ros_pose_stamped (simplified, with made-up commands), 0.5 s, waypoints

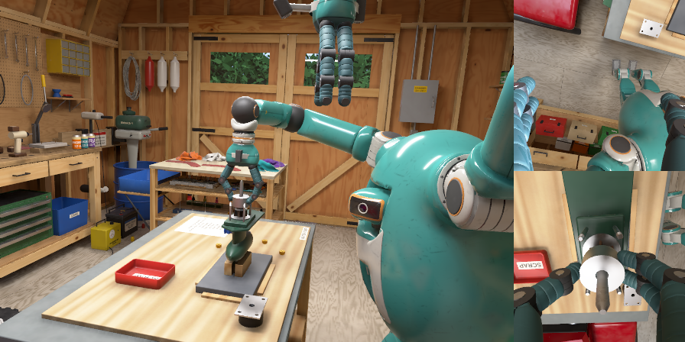R 454 -123 240, 1 1 -100, -98 20 -1, 35, tips 0 -25 144, 12 26 146, -12 28 146. L 305 316 505, 0 0 -100, 0 -100 0, 126, tips 0 75 145, 12 -74 147, -12 -74 147. Base. Camera 384 862 485, 3 -98 -17, -100 -4 5
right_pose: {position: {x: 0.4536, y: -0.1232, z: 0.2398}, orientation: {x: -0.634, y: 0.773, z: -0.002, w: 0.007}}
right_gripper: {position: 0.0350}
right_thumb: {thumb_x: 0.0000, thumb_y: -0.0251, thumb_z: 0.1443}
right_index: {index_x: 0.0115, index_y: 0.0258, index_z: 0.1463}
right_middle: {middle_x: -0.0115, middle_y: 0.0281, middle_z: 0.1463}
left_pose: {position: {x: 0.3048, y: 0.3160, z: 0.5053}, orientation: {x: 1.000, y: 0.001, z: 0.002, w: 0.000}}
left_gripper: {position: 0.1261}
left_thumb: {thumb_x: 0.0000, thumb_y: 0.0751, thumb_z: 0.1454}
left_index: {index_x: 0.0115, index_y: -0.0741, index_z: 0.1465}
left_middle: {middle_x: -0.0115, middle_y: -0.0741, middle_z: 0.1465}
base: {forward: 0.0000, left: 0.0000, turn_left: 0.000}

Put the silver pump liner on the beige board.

right_pose: {position: {x: 0.4526, y: -0.1223, z: 0.3105}, orientation: {x: -0.634, y: 0.773, z: -0.001, w: 0.006}}
right_gripper: {position: 0.0200}
right_thumb: {thumb_x: 0.0000, thumb_y: 0.0133, thumb_z: 0.1236}
right_index: {index_x: 0.0115, index_y: -0.0072, index_z: 0.1323}
right_middle: {middle_x: -0.0115, middle_y: -0.0070, middle_z: 0.1324}
left_pose: {position: {x: 0.3052, y: 0.3164, z: 0.5042}, orientation: {x: 1.000, y: 0.001, z: 0.001, w: 0.000}}
base: {forward: -0.0001, left: -0.0001, turn_left: 0.000}
